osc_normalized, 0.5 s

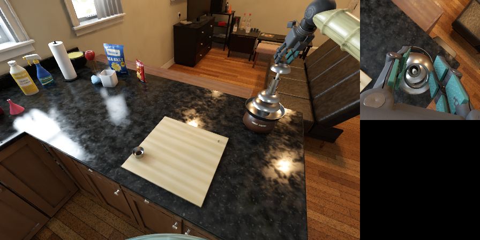R 1048 -192 410, 41 13 -90, 30 -95 0, 45. Base. Head 18 42. Camera 130 25 741, 70 23 -67, 31 -95 0

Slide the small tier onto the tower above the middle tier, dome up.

[0.003, -0.007, -0.300, 0.000, 0.000, 0.000, 0.37, 0.000, 0.000, 0.000, 0.000, 0.000]
